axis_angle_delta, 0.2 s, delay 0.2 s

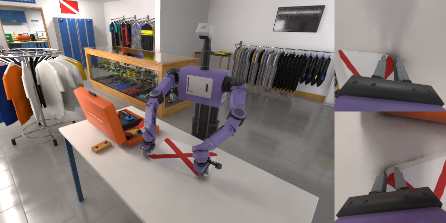R 584 -134 31, -22 -27 -94, -97 4 22, 25. L 570 253 32, -35 6 -94, 92 -16 -35, 25. Base. Camera 1374 487 776, -78 -47 -41, -52 85 2

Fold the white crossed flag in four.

right position: 1.8 0.0 2.7; rotation: 0.00 -1.00 0.07 7.9
left position: 1.7 -0.4 2.7; rotation: -0.17 -0.98 0.06 8.0
